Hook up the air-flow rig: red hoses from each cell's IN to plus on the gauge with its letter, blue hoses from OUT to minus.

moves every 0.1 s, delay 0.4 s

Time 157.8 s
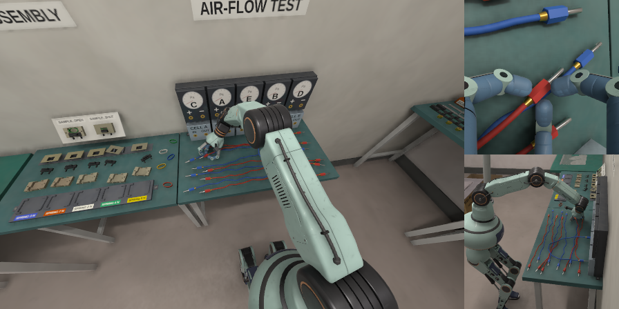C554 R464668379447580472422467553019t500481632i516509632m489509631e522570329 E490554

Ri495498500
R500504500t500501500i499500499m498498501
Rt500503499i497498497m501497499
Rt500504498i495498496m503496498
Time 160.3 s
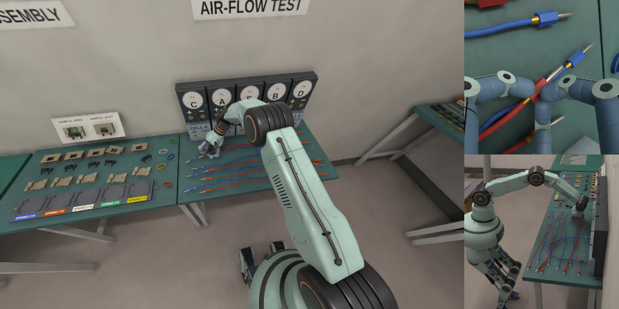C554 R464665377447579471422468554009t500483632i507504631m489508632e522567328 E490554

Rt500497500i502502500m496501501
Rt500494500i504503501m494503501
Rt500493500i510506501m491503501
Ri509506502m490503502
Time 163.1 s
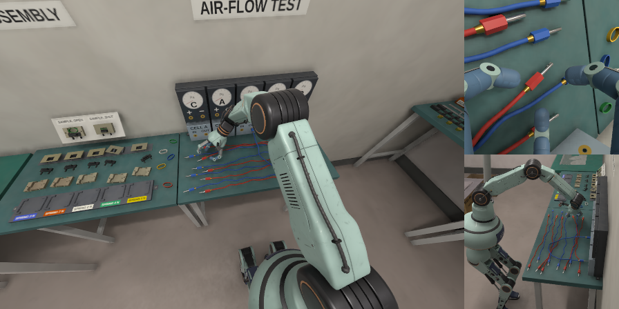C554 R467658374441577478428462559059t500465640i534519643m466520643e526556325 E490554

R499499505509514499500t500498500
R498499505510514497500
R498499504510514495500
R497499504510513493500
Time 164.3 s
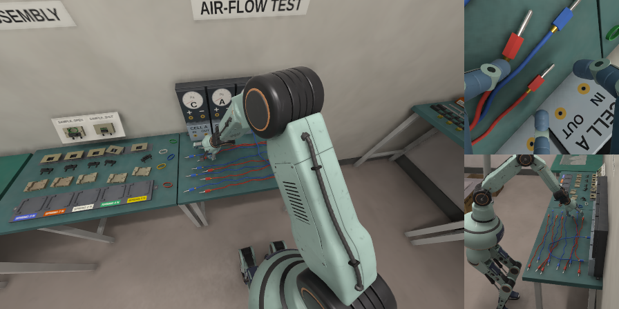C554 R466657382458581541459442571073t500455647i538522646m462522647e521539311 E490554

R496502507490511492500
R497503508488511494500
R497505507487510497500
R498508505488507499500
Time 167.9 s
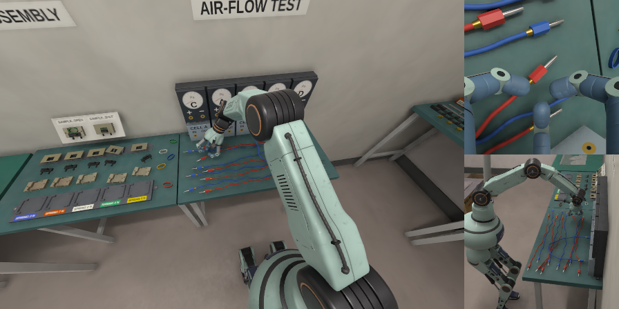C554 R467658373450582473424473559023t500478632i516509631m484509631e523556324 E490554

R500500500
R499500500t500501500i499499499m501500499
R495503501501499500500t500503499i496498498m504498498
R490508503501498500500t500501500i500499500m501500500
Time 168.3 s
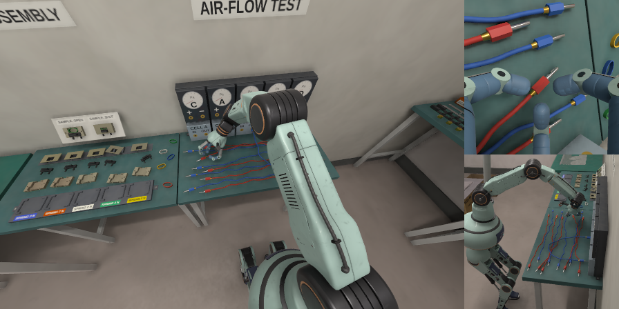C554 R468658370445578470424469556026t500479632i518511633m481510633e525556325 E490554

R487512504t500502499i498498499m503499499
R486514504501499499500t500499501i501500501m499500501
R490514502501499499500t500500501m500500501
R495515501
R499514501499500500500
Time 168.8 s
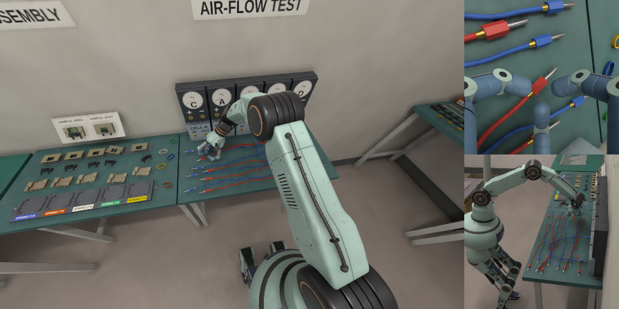C554 R465659371446578469423468555022t500480632i516510632m484509632e524559325 E490554

R500512500
R500507500
Rt500505500i496498500m505497500
Rm504497500
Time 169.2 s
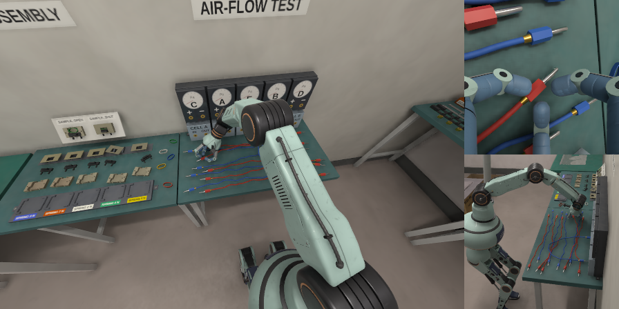C554 R461666372447579469422469554023t500480633i517509632m483510633e521565327 E490554

Ri496498500m504497500
Rt500504500i495498500m505496499
Rt500499500i496498500m500499499
Ri496498500
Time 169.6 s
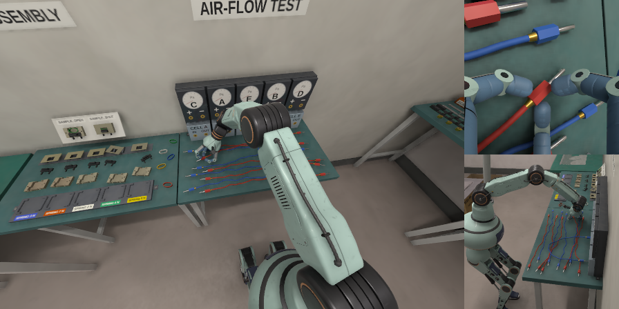C554 R461668372448579468422470554021t500482632i517509633m484510633e520567328 E490554

Ri496497500
Rt500502500i499499499m502498499
Rt500504498i496498497m505496497
Rm506496497
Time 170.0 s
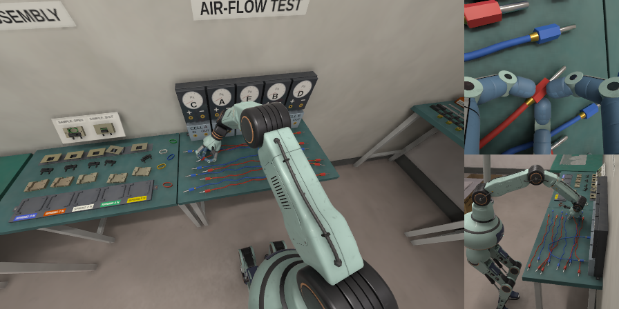C554 R461668372448579468421470554013t500484633i511507633m488508633e520567328 E490554

hold
hold
R499504500i498499500
hold
hold
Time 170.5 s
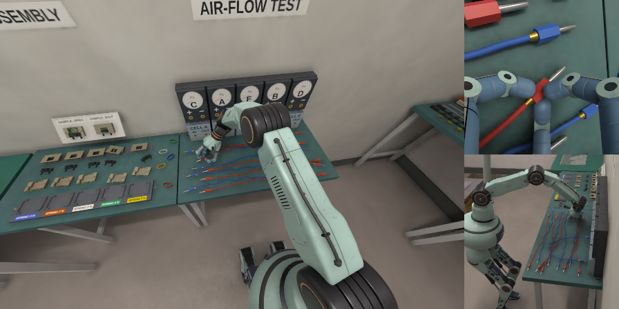C554 R461668372448579468422470554011t500484632i509505631m488508632e520567328 E490554

R499501500i499500501m504495496
R499497500
R499492500
R500488500t500503499i500501501
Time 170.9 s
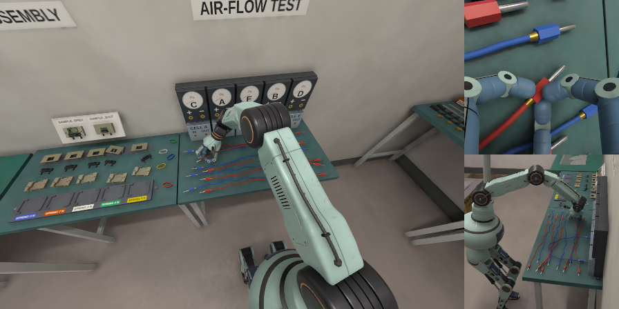C554 R461668372448579468422470554010t500484632i509505630m489508633e520567328 E490554

R501491500i501501501m503496497
hold
hold
hold
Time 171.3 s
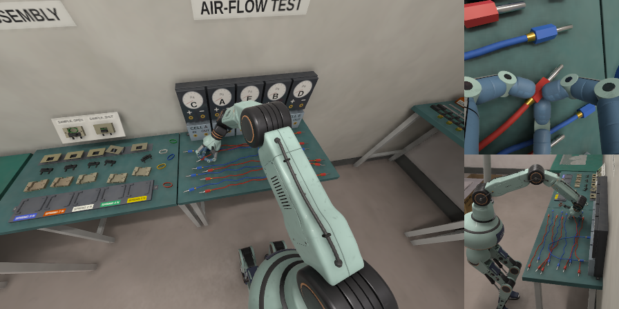C554 R461667372447579468422469554010t500484632i508505631m488507633e521566327 E490554

R500490500t500504497i498499499m506494495
R501478498501502499500t500505497i497498499m507493494
R504468492502506496500
R508462486501510494500
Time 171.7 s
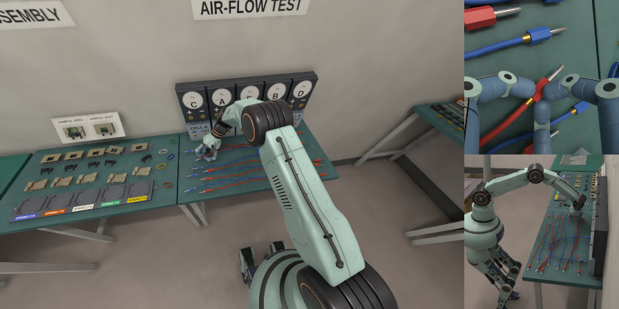C554 R461664372447579468422469554010t500484632i509505632m488507633e521564327 E490554

R511461480501513492500t500506497i498498499m508493493
R513463477501514491500
R515468476501514492500t500507496i498498499m508492492
R517470478502516492500t500508495i498498499m509491491
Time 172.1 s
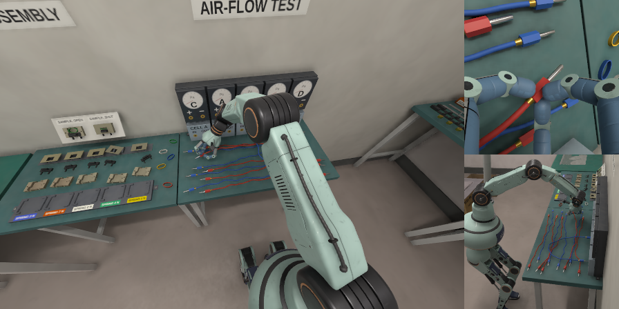C554 R462656371448580472423470557010t500484632i508505631m488507633e522556323 E490554

R519474481502516493500i497498499m510490490
R520478485502516494500i498498499
R523483489502517495500
R524487492503517496500
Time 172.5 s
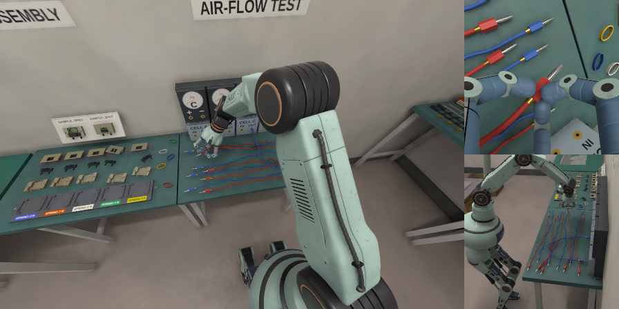C554 R468641362453587484434477571009t500485633i507504630m488507633e526534309 E490554

R525490495503517496500t500507495i500500502m509490491
R526492497503517497500t500506496i501501502m507491492
R526495499503517498500
R526497501503517498500
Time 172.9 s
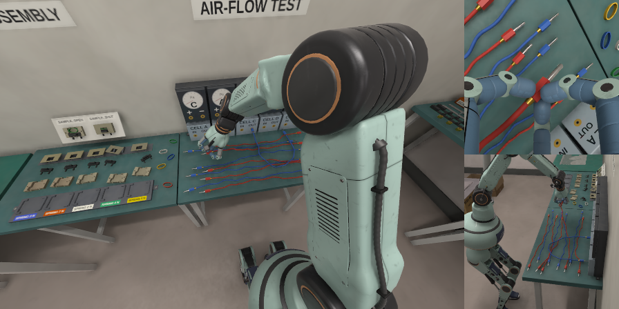C554 R477632355458591498452480585009t500485633i507504630m488507633e532521296 E490554

R525498503503517498500
R525500504503517498500
R526502505503518499500
R526503506504518499500
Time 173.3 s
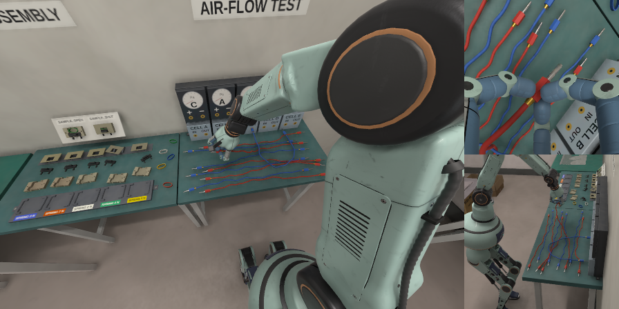C554 R488628354463592513474477594009t500485633i507504631m488507633e538514286 E490554

R524504507504517500500
R523506510503517500500
R522509513503517501500
R521512515504517501500
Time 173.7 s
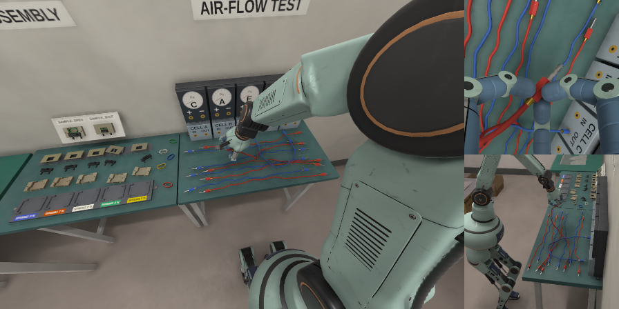C554 R499628356470592526499473596009t500485633i508504631m488507633e541511281 E490554

R519516517504517502500
R515519520504517503500t500507495m509491491
R513523524504517504500m508492492
R510526527504517504500m509491491
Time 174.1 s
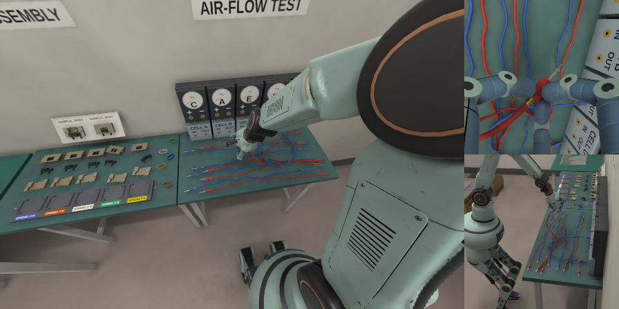C554 R510631361477590537524468592009t500485633i508504631m488507633e542511281 E490554

R507528529505516505500t500508494i499499500m509490490
R504529531506515507500t500509494i498499499m510489489
R502529535507514508500t500508494
R501527538508513508500m510489490
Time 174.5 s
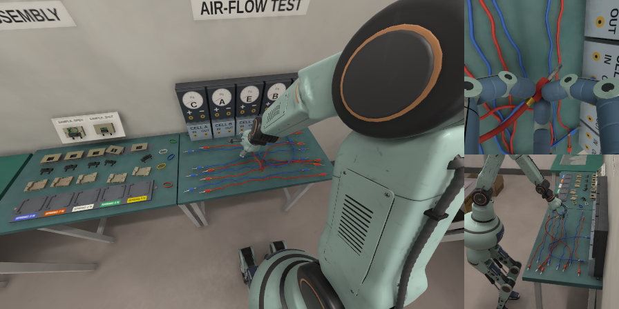C554 R516639370484587547548465581009t500485633i508505631m488507633e541515290 E490554

R499523538508511508500i498499500
R497517535507508507500
R496510528506504504500
R496506521504502502500
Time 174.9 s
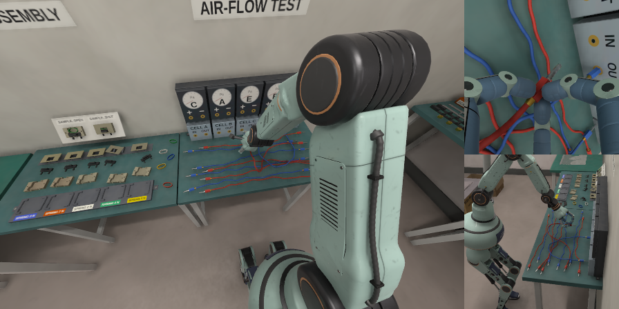C554 R519651384489582556568465564009t500485632i508505631m489507633e538526304 E490554

R497503512
Rt500506496i501500500m507492493
hold
hold
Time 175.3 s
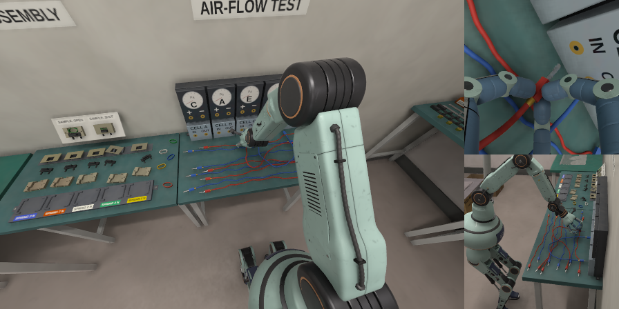C554 R518659399489575565579466552009t500485632i508504632m488507633e536537315 E490554

Rm508492492
hold
hold
hold
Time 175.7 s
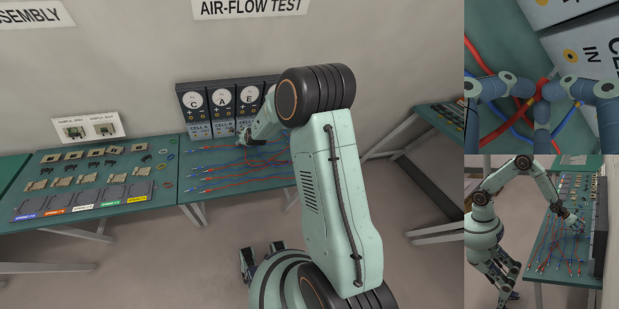C554 R517659403489574567579466551009t500485632i508504631m489507633e535539317 E490554

hold
R500500504501501500500
R499500507501502500500
R498501508501503500500
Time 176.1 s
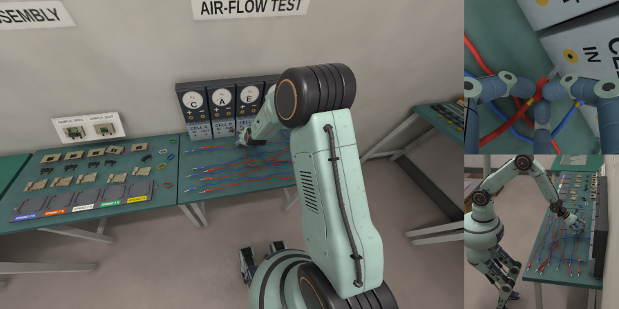C554 R517659403489574567579466551010t500485632i509504632m489508632e535539316 E490554

R498500509501503501500
R499500507501502501500
R500500505
R499500505
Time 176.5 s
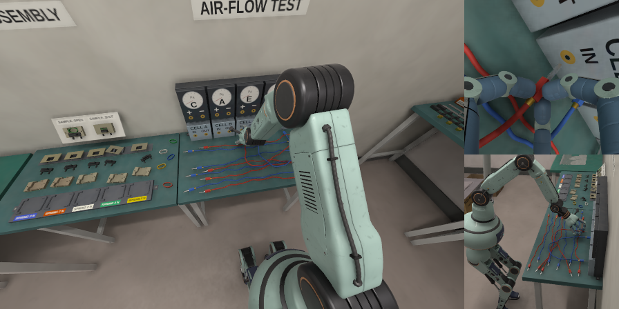C554 R517659404490573567580466549010t500485632i509504632m489508632e535540317 E490554

R499500506501500499500
R500500505507500499500
R500500503514499499500
R499500502518499500500
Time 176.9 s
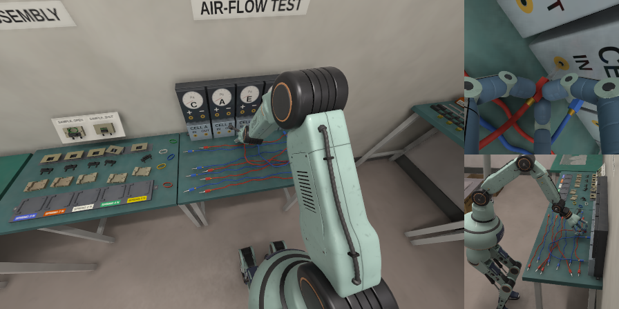C554 R517659407491572569582466546010t500485632i509504632m489508632e534542318 E490554

R499500502518498501500t500504498i496499497m505494496
R499499503518498502500t500503498i497499498m503495497
R500499504517498503500t500504498i497499498m505494496
R499500504511498503500t500506496i498499498m506493495
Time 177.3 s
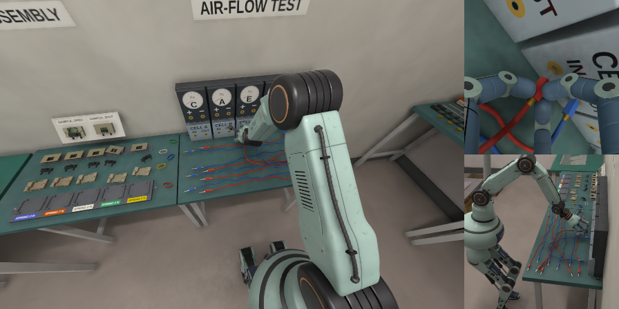C554 R517659409492565575581461543010t500485632i509504632m489508632e533544319 E490554

Rt500507497i497498498m508495495
R500500503t500508496i496498497m509494494
Ri496498497m510493493
Rt500509495
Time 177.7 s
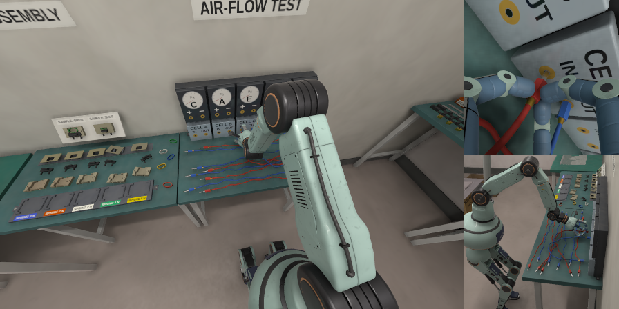C554 R516659411488544589581453534009t500484633i506504630m488507632e532551324 E490554

Ri496497497
Rt500510494i494496495m512492491
R500500504t500514491i489494491m517489486
Ri489493491
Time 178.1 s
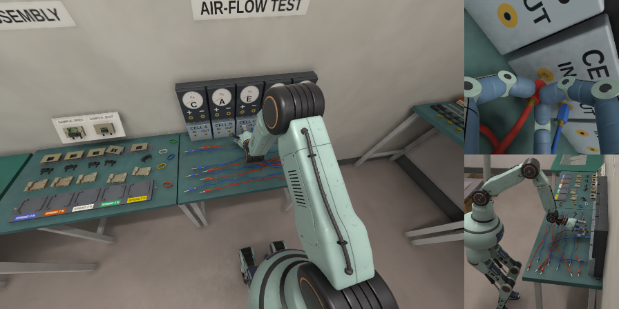C554 R516659411487540591582453533008t500484633i505503629m488508632e532552325 E490554

R500499505
R500499506t500515491m519488485
R500499507
R500500507
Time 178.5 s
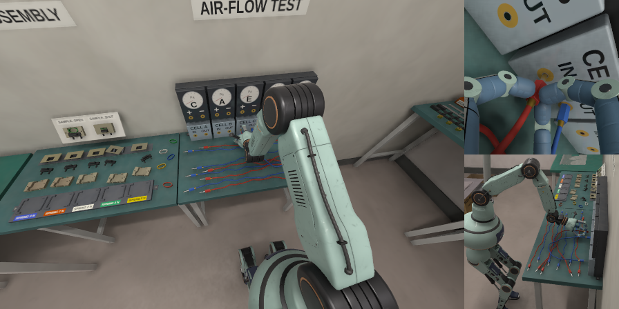C554 R516659411487540591582453533008t500484633i505503629m488508632e532553325 E490554

hold
hold
hold
R500499504t500516489i491494493m520488483
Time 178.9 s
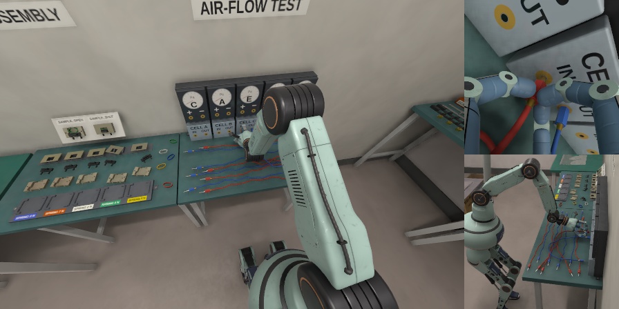C554 R516659412487540591582453533006t500485633i503502628m487507634e532553325 E490554

hold
hold
hold
R500500500
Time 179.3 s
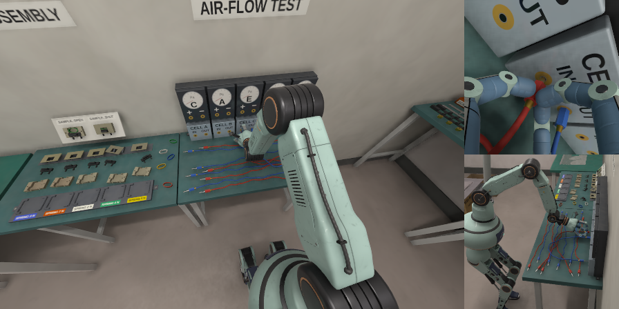C554 R516659413487540590582453533006t500485634i502502626m488508634e532553325 E490554

hold
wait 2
Rt500516488m520486482
R500500501t500512491i496497498m515489486
R500500502500500500500t500504495i506503503m505495493
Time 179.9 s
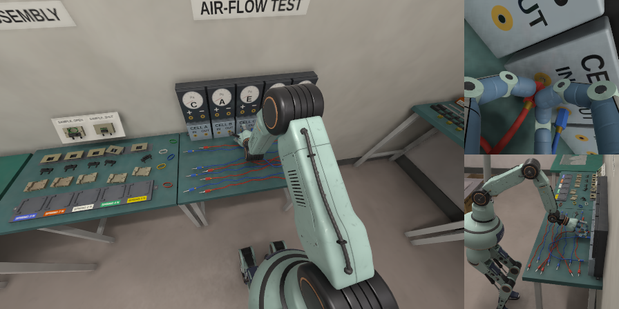C554 R516659413487540591582453533005t500485634i501501626m488509635e532553325 E490554

R500500503t500497498i515508506m496500497
Rt500495499i516509507m495501498
Rt500495500i513507505m494501499
Ri506503502m495502500
Rt500499500i502501501
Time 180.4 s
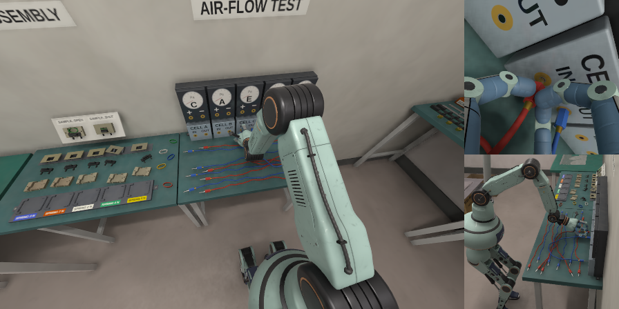C554 R516659413487541590582453533005t500485634i501501626m488509635e532553325 E490554

Rt500501500m497501500
R501501497502500501500m498501501
R501502494504499502500
R502503489505498502500
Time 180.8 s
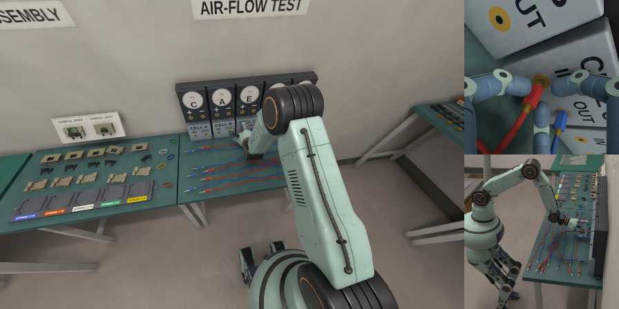C554 R516659414487540591582453533023t500480633i517510632m483509632e532553325 E490554

R503503486504498502500
R502501490m500500501
Rm501500500
R500500499m501500500
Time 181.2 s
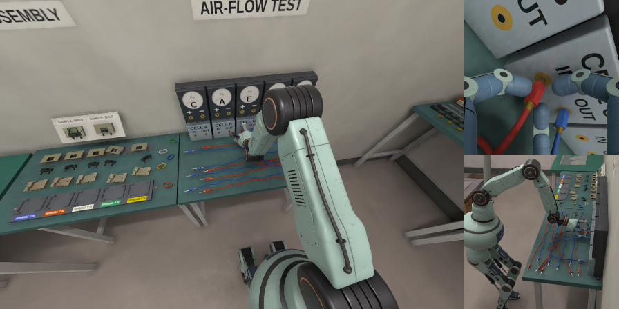C554 R516659413486538592582453532024t500481633i517510633m482510632e532554326 E490554

Rt500505500i496497500m504498500
Rm505498500
Ri495497500m505498500
Rt500504500i495498500m505497500
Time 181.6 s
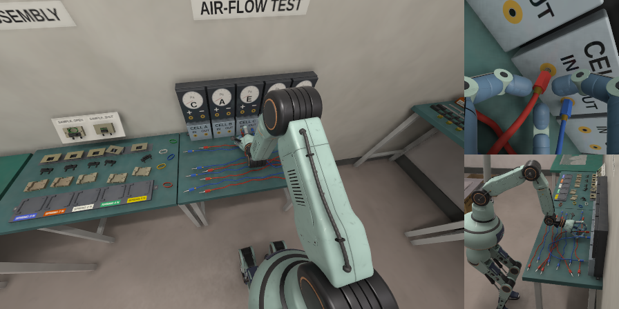C554 R517660409484534593582453532024t500481633i517510633m481510633e533555326 E490554

Rt500504500i495498500m505497500
Rt500504500i495497500m505497500
Rt500504500i495497500m505497500
Rt500505500i495497500m505497500
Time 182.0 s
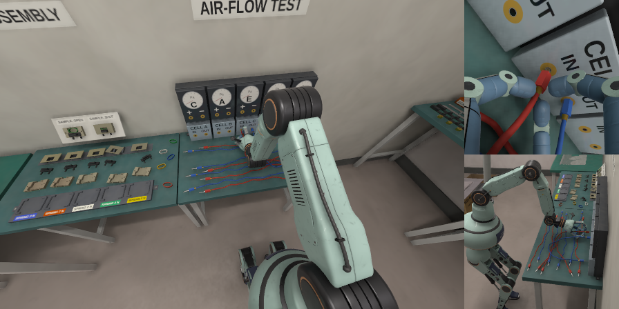C554 R517660408484534593582453532015t500485633i514508633m485509633e533555326 E490554

Rt500503500i495497500m506497499
Rt500500499i495497499m501499498
Rt500505497i495497496m507496495
Rt500506496i494497495m508495494
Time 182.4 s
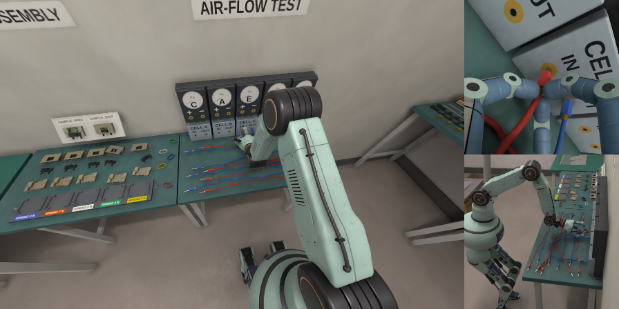C554 R517660408484534593582453532006t500489633i508505633m490506634e533555326 E490554

hold
hold
Ri494496495m509495494
Rt500507496i493496494
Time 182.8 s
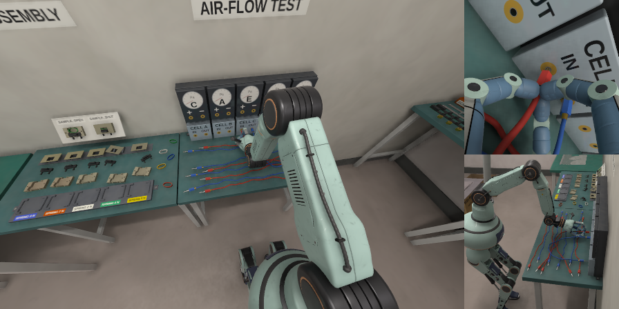C554 R517660408484534593582453532003t500489633i505503634m490506634e533555326 E490554

Rm510494493
R499501504t500508495i492495493m511494492
R499501507
R499500510t500509494i491494492m512493491
R498500513
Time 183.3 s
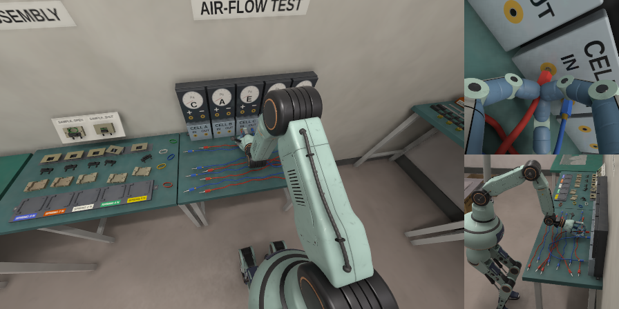C554 R517660408484534593582453532002t500490633i505503633m491506634e533555326 E490554

R497500516t500510494i489494492m514492490
R497500518
R498500517t500512493i488493492m515492489
R498500517
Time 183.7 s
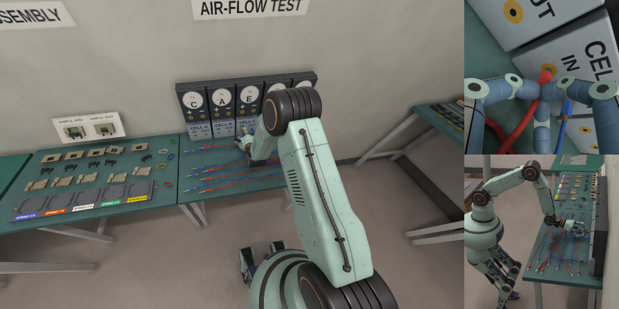C554 R517660409484535592582453532002t500490633i505503632m490506634e533556327 E490554

R497500517t500513492i487493491m517491488
hold
Rt500514491i487492490m518491487
hold
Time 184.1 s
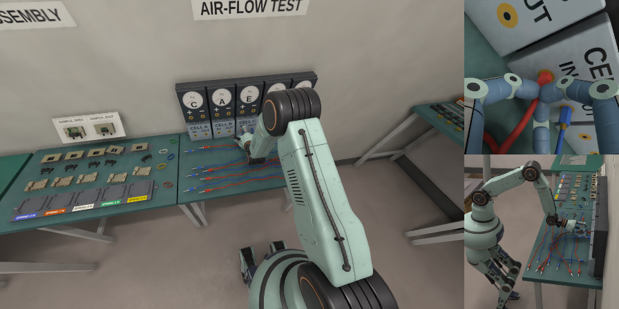C554 R516660413484535592582453532002t500489633i505503630m490505633e533556328 E490554

Rt500515491i485492490m519490486
R498501513t500516490i485492489m520490485
R499501509
R499501506t500513492i487493492m517491488
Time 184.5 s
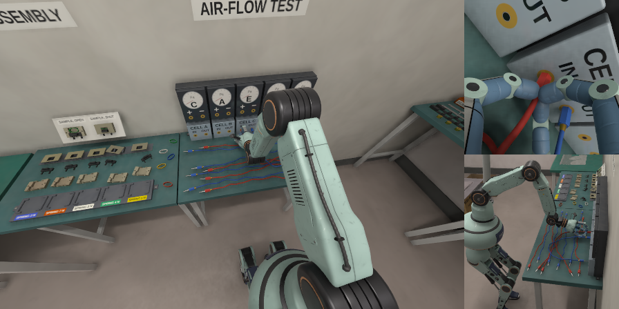C554 R516660413484535592582453533003t500489633i505502630m489505632e533556328 E490554

R500501502t500512494i490494494m515493491
R501501499t500510494i491495495m513493492
R501501496t500509495i492496496m512494493
R501501496t500508495i493496496m511495493
R501501496i494496496m510495493
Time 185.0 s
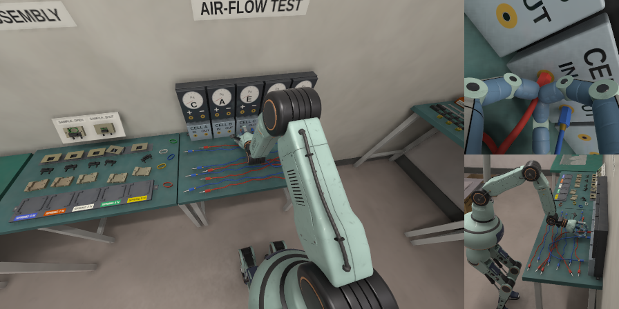C554 R516660412484535592582453532002t500489633i505502630m490505633e533556327 E490554

Rt500504496i498499497m506497495
Rt500496498i507504499m498501497
Rt500489499i514507500m492505498
Rt500489498i514508501m491505498
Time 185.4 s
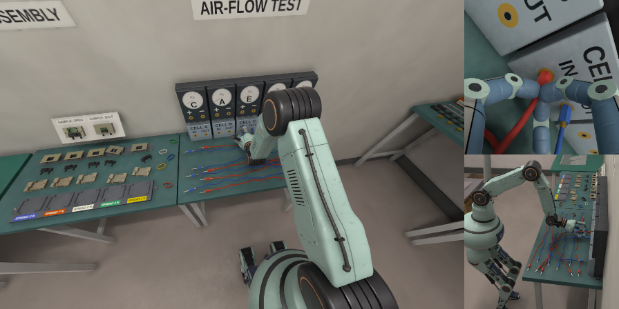C554 R516660411484534593582453532001t500490634i504503632m490505634e533556326 E490554

Ri510506502m492505500
Rm496502500
Rm498501500
Ri501500500
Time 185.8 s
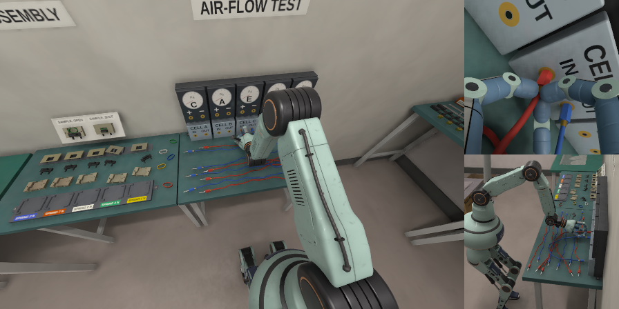C554 R516660410484534593582453532009t500486633i509505631m489506632e533556326 E490554

Rm499501501
hold
R501498498
R501496497
hold
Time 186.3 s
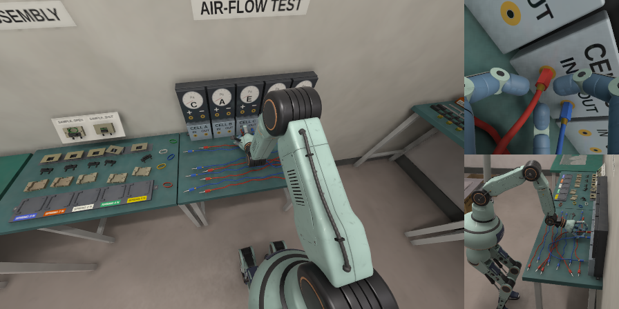C554 R516660410484534593582453532027t500478632i519511633m481511632e533556326 E490554

R500499499
hold
hold
R501490496501500500500
R501480492m500500499
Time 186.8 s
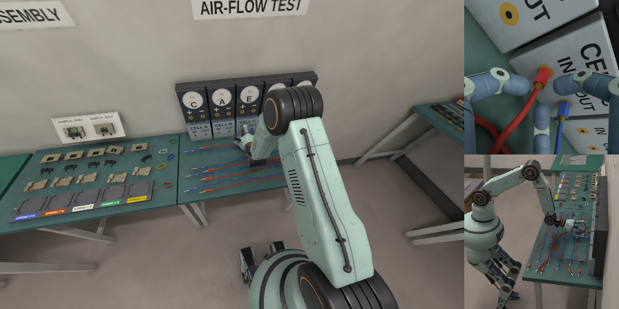C554 R517659409484534593582453532028t500478632i519511633m481511633e533555326 E490554

R502471486500498501500
R503468479498494503500
R500476468495490505500
R495486458492487506500
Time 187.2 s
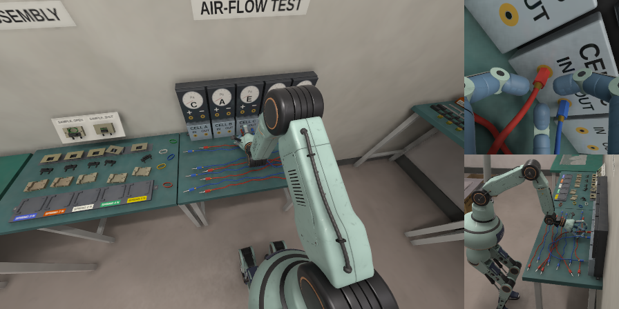C554 R517657408484534593582453532028t500478632i519511632m481511633e533553325 E490554

R491494457490486505500
R489497460490485505500
R484498466490484506500
R479499471491483506500
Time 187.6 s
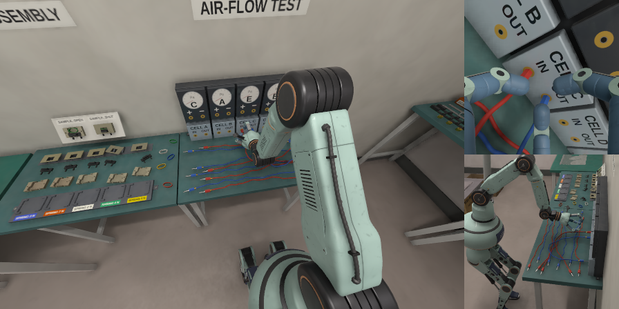C554 R517646399475536590581457540028t500478632i519511632m481511632e538540318 E490554

R475500478492482504500
R473500483493482503500
R471499487495482503500
R471500490496481502500
